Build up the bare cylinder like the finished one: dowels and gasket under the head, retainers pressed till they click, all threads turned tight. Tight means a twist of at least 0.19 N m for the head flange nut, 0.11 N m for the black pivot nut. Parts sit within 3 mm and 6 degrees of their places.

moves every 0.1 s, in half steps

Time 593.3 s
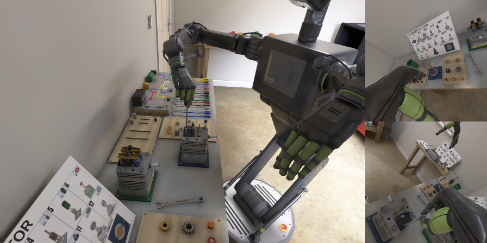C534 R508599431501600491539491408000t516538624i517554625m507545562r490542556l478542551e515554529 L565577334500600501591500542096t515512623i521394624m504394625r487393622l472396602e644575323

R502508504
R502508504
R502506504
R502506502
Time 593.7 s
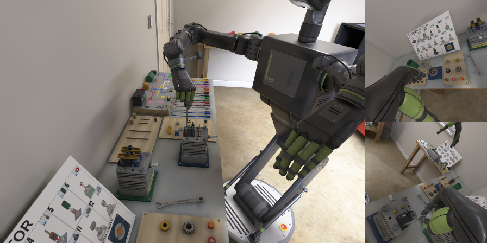C534 R508601431501600491539491408000t516538624i517554625m507545562r490542556l478542551e515555529 L565577334500600501591500542096t515512623i521394624m504394625r487393622l472396602e644575323

R502506502
R502504502
R502506502
R502508502
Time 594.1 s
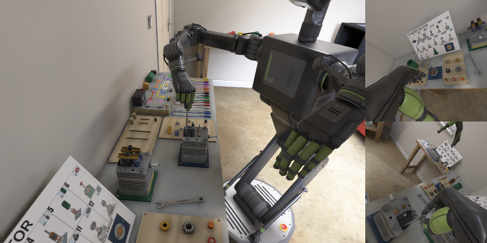C534 R508603431501600491539491408000t516538624i517554625m507545562r490542556l478542551e515556529 L565577334500600501591500542096t515512623i521394624m504394625r487393622l472396602e644575323

R500510502
R500512502
hold
R502500502
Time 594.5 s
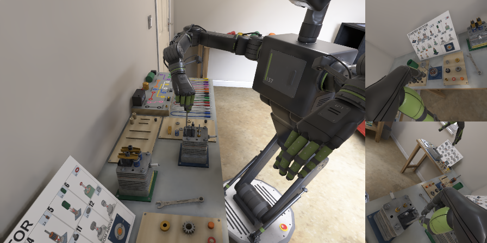C534 R508605431501600491539491408000t516538624i517554625m507545562r490542556l478542551e515557529 L565577334500600501591500542096t515512623i521394624m504394625r487393622l472396602e644575323

hold
hold
hold
hold
R502514502e500500500
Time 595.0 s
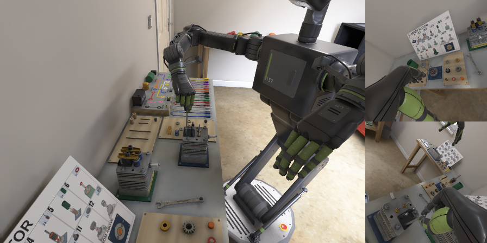C534 R508605431501600491539491408000t516538624i517554625m507545562r490542556l478542551e515557529 L565577334500600501591500542096t515512623i521394624m504394625r487393622l472396602e644575323

R502528502e498508496
R502536502e498512496
R500540502
R500542502
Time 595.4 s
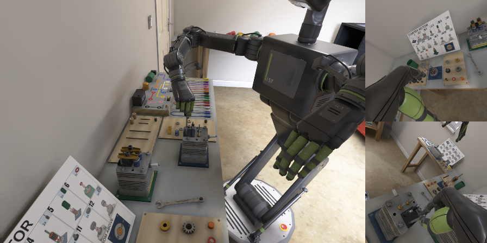C534 R508613431501600491539491409000t516538624i517554625m507545562r490542556l478542551e514559529 L565577334500600501591500542096t515512623i521394624m504394625r487393622l472396602e644575323

R500540502
R502538504
R502532502
R500520502
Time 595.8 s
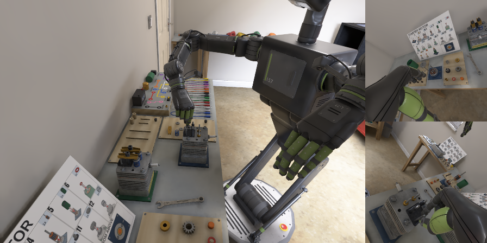C534 R508622431501600491539491409000t516538624i517554625m507545562r490542556l478542551e514563528 L565577334500600501591500542096t515512623i521394624m504394625r487393622l472396602e644575323

R500512502
hold
R502500502
hold
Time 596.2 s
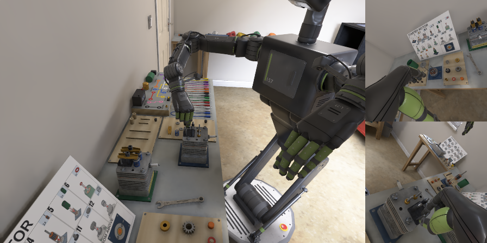C534 R508624431501600491539491409000t516538624i517554625m507545562r490542556l478542551e514564528 L565577334500600501591500542096t515512623i521394624m504394625r487393622l472396602e644575323

hold
Rt502508497i501492497
Rt500503499i500497499
Rt500499500i500501500
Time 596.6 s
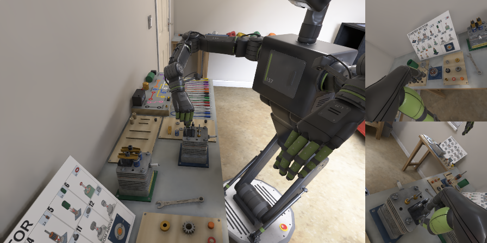C534 R508624431501600491539491408000t516538624i517554625m507545562r490542556l478542551e514564528 L565577334500600501591500542096t515512623i521394624m504394625r487393622l472396602e644575323

Rt500497500i500503500
Rt500495500i500505500
Rt499494500i499507500m500499505r500500503l500498504
Rt499496500m500499504r500499504l500499503
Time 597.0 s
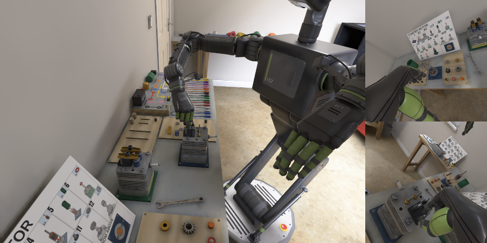C534 R508624431501600491539491408004t516533624i516559625m507545563r490542557l478541552e514564528 L565577334500600501591500542096t515512623i521394624m504394625r487393622l472396602e644575323

Ri499503500m500499508r500498507l501498506
Rm500500505r500499504l500500503
Rr500501503l500500503
R500496502m500500502r500500502l500500502
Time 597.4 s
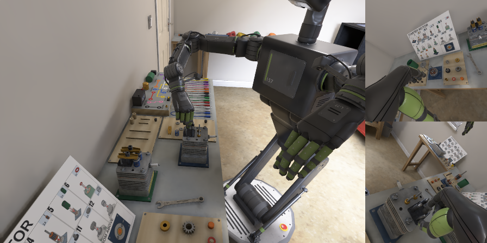C534 R508624431501600491539491408007t515531624i516562625m507544571r490541563l478540557e514564528 L565577334500600501591500542096t515512623i521394624m504394625r487393622l472396602e644575323

R502488502m499500502r500499503
R502480502
R502476502m500500502l501500501
R502478502m500500502
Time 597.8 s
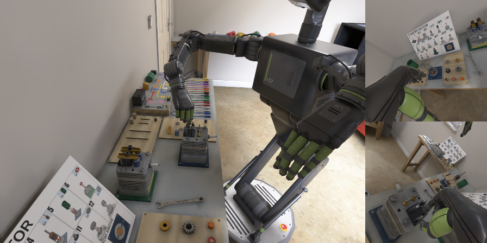C534 R508620431501600490539491408007t515531624i516562625m506544573r490540566l478540559e514563529 L565577334500600501591500542096t515512623i521394624m504394625r487393622l472396602e644575323

R502484502
Rl500499501
hold
hold
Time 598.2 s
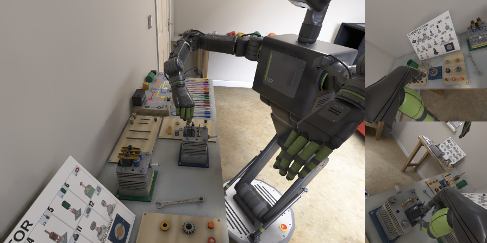C534 R508618431501600491539491408007t515531624i516562625m506544574r490540566l479539560e514563529 L565577334500600501591500542096t515512623i521394624m504394625r487393622l472396602e644575323

R500484506500504500500t500493500i499507500e502482504
R498470514502512504500e506472514
R493482530504532508500
R489506544504550512500i500503500
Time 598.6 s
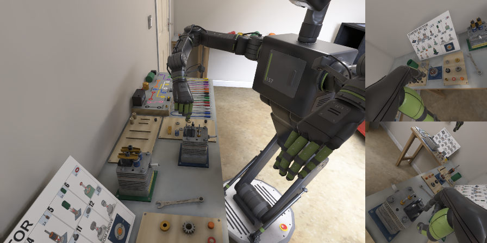C534 R506616435495600493523495403017t515524624i515569625m506544574r490540566l479539560e516558533 L565577334500600501591500542096t515512623i521394624m504394625r487393622l472396602e644575323

R488518552504560514500
R488522556507564516500
R486526556507568516500
R484526555507570518500
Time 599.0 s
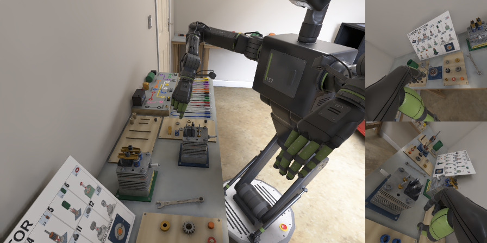C534 R503621447483598503476499403018t515524624i515570625m506544574r490540566l479539560e522556543 L565577335500600501591500542096t515512623i521394624m504394625r487393622l472396602e644575323

R482528557507570518500
R480532555507570518500
R483554545505556516500
R487578532504540512500e483538473
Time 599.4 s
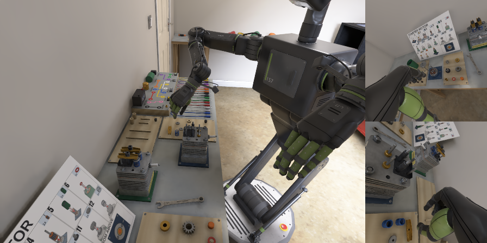C534 R499631458476596516436497423018t515524624i515570625m506544574r490540566l479539560e522562544 L565577335500600501591500542096t515512623i521394624m504394625r487393622l472396602e644575323

R495584518502522506500
R498576506
R500558502502502502500
R502540502
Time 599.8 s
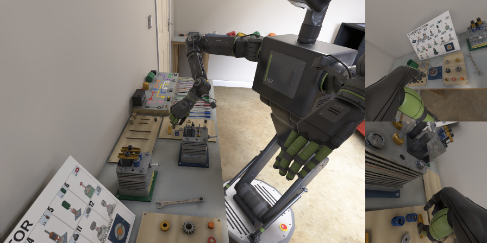C534 R498646459475595519431496428018t515524624i515570625m506544574r490540566l479539560e520570540 L565577335500600501591500542096t515512623i521394624m504394625r487393622l472396602e643576323

R502520502500500500500
hold
hold
R502506502
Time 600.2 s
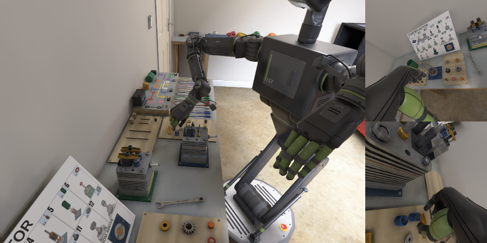C534 R498648460476595519431496428018t515524624i515570625m506544574r490540566l479539560e520572539 L565577335500600501591500542096t515512623i521394624m504394625r487393622l472396602e643576323

R502516502
R502520502
R502518502
R502518502
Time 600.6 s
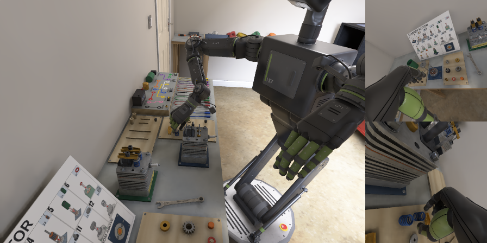C534 R499653460476595519431497428018t515524624i515570625m506544574r490540566l479539560e520574538 L565577334500600501591500542096t515512623i521394624m504394625r487393622l472396602e643576323

R500516500e496502492
R500508502
hold
hold
hold
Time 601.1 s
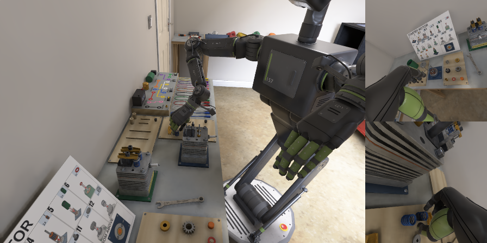C534 R498655460476595519431496428018t515524624i515570625m506544574r490540566l479539560e519574537 L565577335500600501591500542096t515512623i521394624m504394625r487393622l472396602e644575323

Rt500504500i500495500
R502498500
Rt500504500i500495500
Rt500504500i500495500
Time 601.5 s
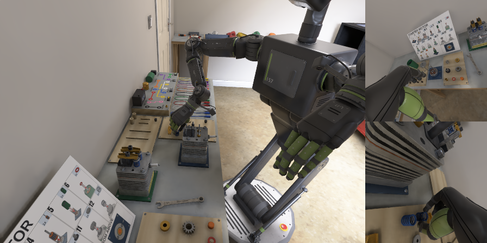C534 R498655459476595519431496428011t515528624i515565625m506544574r490540566l479539560e519574537 L565577335500600501591500542096t515512623i521394624m504394625r487393622l472396602e644575323

Ri500495500
Rt500503500i500495500
Rt500502500i500496499
Rt501506498i501493497m500500497r500500498l501501498
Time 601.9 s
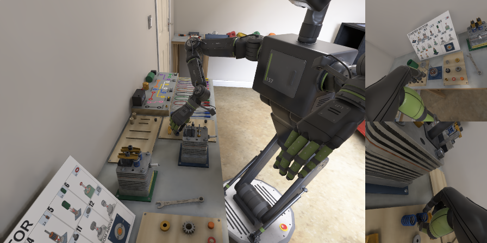C534 R499655459476595519431496428010t515529624i515562626m506544574r490540566l479539560e519574537 L565577335500600501591500542096t515512623i521394624m504394625r487393622l472396602e644575323

Rt501508498i501492497r500500497
Rt501510498i501491498m500500497l501500497
Ri501492498m500500497r500500497l501500497
Rm500500497r500500497
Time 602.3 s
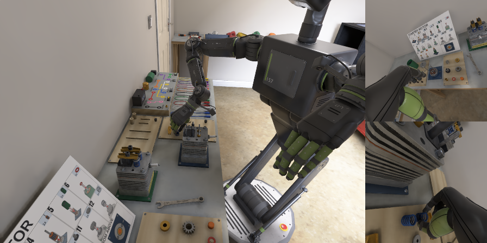C534 R498655459476595519431496428008t515530624i515562626m506544570r490540562l479539556e519574537 L565577335500600501591500542096t515512623i521394624m504394625r487393622l472396602e644575323

Rm500500497r500500497l500500498
Rm500500497r500500497l500500498
R500494502
R500488502m500500497r500501497l500501498
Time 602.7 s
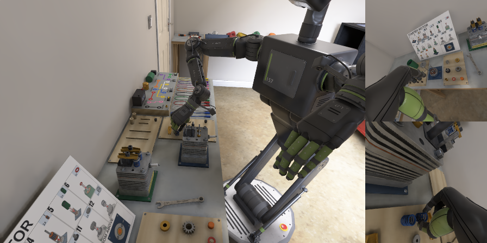C534 R498654459476595519431496428009t515530624i515562625m506544567r490540559l479540554e519574537 L565577335500600501591500542096t515512623i521394624m504394625r487393622l472396602e644575323

R502482502
R502480502m500500497l500501498
R500478502
R500476502m500501498r499501499l500501499
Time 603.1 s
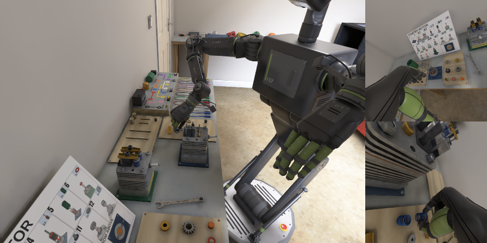C534 R498650460476595519431496428009t515530624i515562625m506544564r490541557l479541552e519572539 L565577335500600501591500542096t515512623i521394624m504394625r487393622l472396602e644575323

R502484502
hold
Rr500502499l500501499
hold
R500496500
R500482500
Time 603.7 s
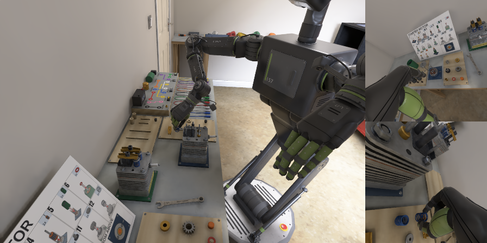C534 R498648460476595519431496428009t515530624i515562625m506545563r490543556l478542551e520572539 L565577335500600501591500542096t515512623i521394624m504394625r487393622l472396602e644575323

R502464502
R502446502
R502430500e504466514
R508416492e500458504 Le502496500
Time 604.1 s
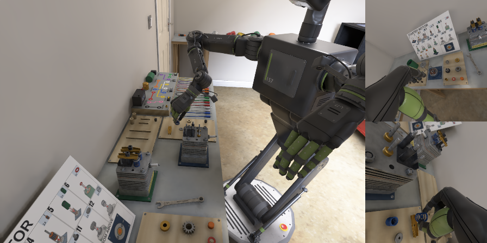C534 R499635459475595518431496428009t515530624i515562625m506545563r490543556l478542551e521567542 L565577335500600501591500542096t515512623i521394624m504394625r487393622l472396602e644575323

R513410482e494454488
R525414461500502500500 Le496504500
R534424443
R542444431502502500500
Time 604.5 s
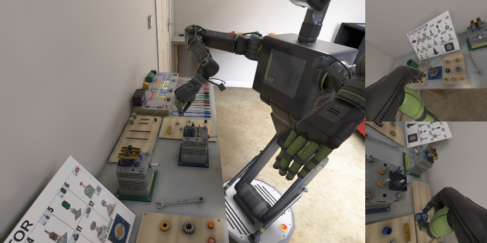C534 R504618450476595519430496429009t515530624i515562625m506545563r490543556l478542551e517558535 L565577335500600501591500542096t515512623i521394624m504394625r487393622l472396602e644575323

R545452420502504502500e462464389
R549460416502504500500
R549462418502502500500
R547464420502502500500
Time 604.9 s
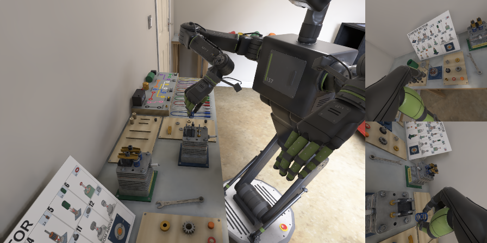C534 R515610431476595521429497430009t515530624i515562625m506545563r490543556l478542551e510552511 L565577334500600501591500542096t515512623i521394624m504394625r487393622l472396602e644575323

R546470426502502500500
R532500449500502500500
R519532471e500516452
R508542490e499520474
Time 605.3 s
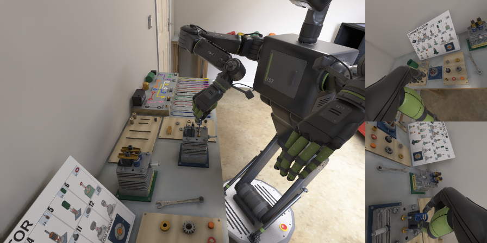C534 R521612421476595522428498431009t515530624i515562625m506545563r490543556l478542551e510551493 L565577334500600501591500542096t515512623i521394624m504394625r487393622l472396602e644575323

R502534500e501518484
R500520504500500500500
hold
hold
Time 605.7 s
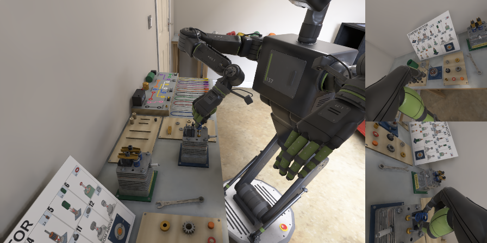C534 R521616421476595522428498431009t515530624i515562625m506545563r490543556l478542551e510554492 L565577334500600501591500542096t515512623i521394624m504394625r487393622l472396602e644575323

hold
hold
Rt500509497
R500498504
R498498506
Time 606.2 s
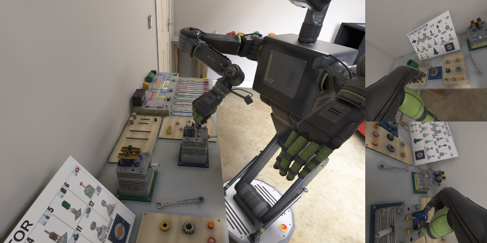C534 R521616421476595522428498431009t515530624i515562625m506545563r490543556l478542551e510554492 L565577334500600501591500542096t515512623i521394624m504394625r487393622l472396602e644575323

hold
hold
R502498502
hold
R502500502
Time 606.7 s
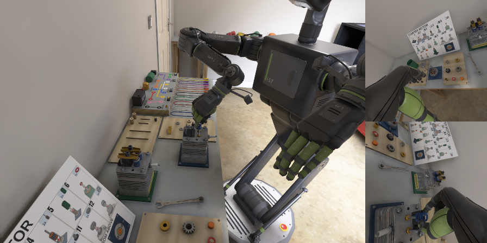C534 R521616421476595522428498431009t515530624i515562625m506545563r490543556l478542551e510554492 L565577334500600501591500542096t515512623i521394624m504394625r487393622l472396602e644575323

R506502502498500502500
R506504502
R504504502498500502500
R502508502
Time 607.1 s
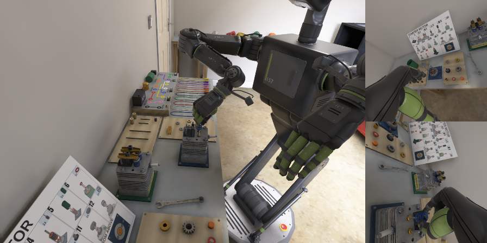C534 R522617421475595521428496431009t515530624i515562625m506545563r490543556l478542551e510555491 L565577334500600501591500542096t515512623i521394624m504394625r487393622l472396602e644575323

R502512502
R500516502
R500520502
R502522504
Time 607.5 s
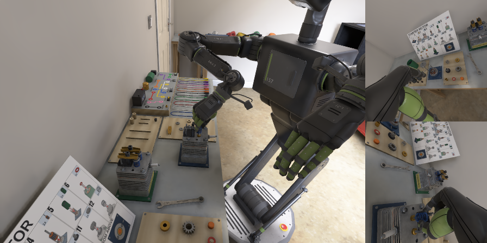C534 R522621421475595521428496431009t515530624i515562625m506545563r490543556l478542551e510557491 L565577334500600501591500542096t515512623i521394624m504394625r487393622l472396602e644575323

R502524504
R500520502
R500514502
R502508502
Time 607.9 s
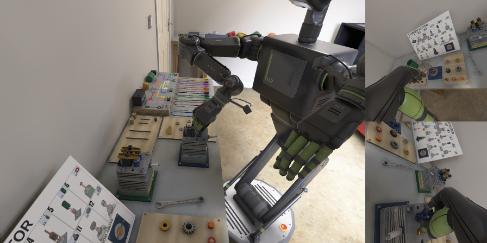C534 R522626421475595521428496431005t515532623i516559625m506545563r490543556l478542551e510560490 L565577334500600501591500542096t515512623i521394624m504394625r487393622l472396602e644575323

hold
hold
hold
Rt500503499i500497499
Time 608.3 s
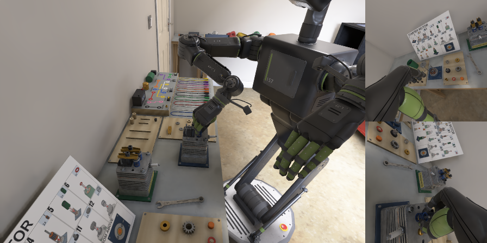C534 R522626421475595521428496431006t515532623i516560625m506545563r490543556l478542551e510561490 L565577334500600501591500542096t515512623i521394624m504394625r487393622l472396602e644575323

Rt500501500i500499500
Rt500499500i500501500
Rt500497500i500503500
Rt501494500i500507500m500500502r500499502l500499501
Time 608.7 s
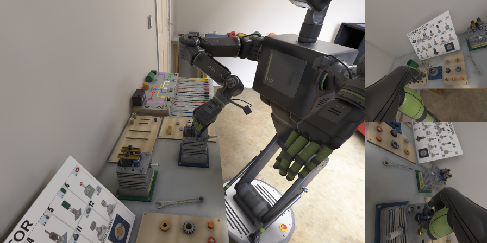C534 R522626421475595521428496431011t514529624i515563625m506545563r490543556l478542551e510561490 L565577334500600501591500542096t515512623i521394624m504394625r487393622l472396602e644575323

Rt501493500i500508499m500498507r500496504l501497503
Rt501495501i500506500m500499504r500499505l500498504
Rt500499500m500499507r500499503l501498506
Rm500500506r500501505
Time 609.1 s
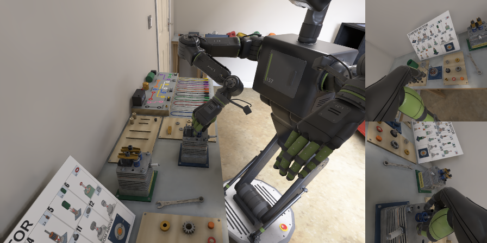C534 R522626421475595521428496431019t515523624i515570625m506544570r490541561l479539556e510561490 L565577334500600501591500542096t515512623i521394624m504394625r487393622l472396602e644575323

Rt500501500i500499500l501500504
R500488502l500500502
R500472504r500500502l500500502
R500460504e500472506
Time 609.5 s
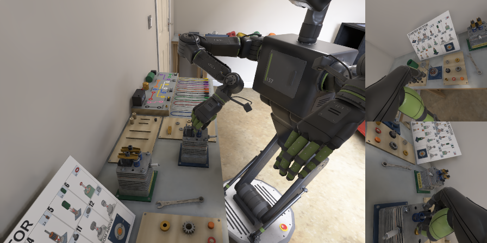C534 R522622421475595521428496431018t515524624i516570625m506544574r490541565l479539559e510559491 L565577334500600501591500542096t515512623i521394624m504394625r487393622l472396602e644575323

R502454502r500499501e502468502
R498454510500492498500r500499501e501470524
R493458528500474496500e500472568
R488470548500456494500
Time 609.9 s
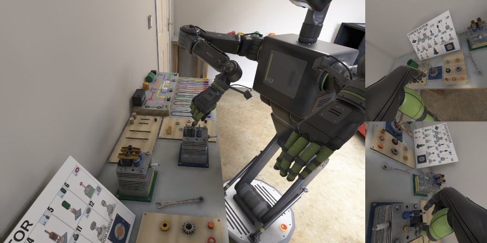C534 R520613424474595518437497422018t515524624i516570625m506544574r490540566l479539560e510552498 L565577334500600501591500542096t515512623i521394624m504394625r487393622l472396602e644575323

R482486565500440492500
R478498573500430492500
R478502573500428490500e549502655
R480500565498432492500e556492626
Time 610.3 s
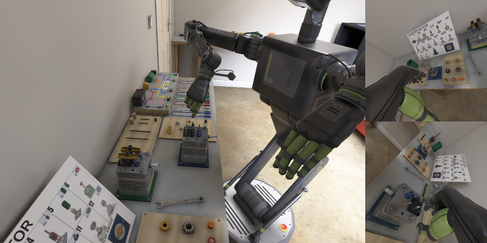C534 R516613439474596505483500401018t515524624i516570625m506544574r490540566l479539560e516552531 L565577335500600501591500542096t515512623i521394624m504394625r487393622l472396602e644575323

R484496555498442492500
R486498548498450494500
R483500547498450494500
R483504547500450494500
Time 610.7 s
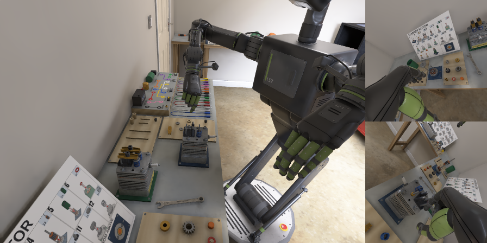C534 R512613449479598494521499402018t515524624i516570625m506544574r490540566l479539560e526554548 L565577334500600501591500542096t515512623i521394624m504394625r487393622l472396602e644575323

R484506549500450494500e517532527
R486526548500448494500e509540516
R487560546500450496500
R491586532500462496500
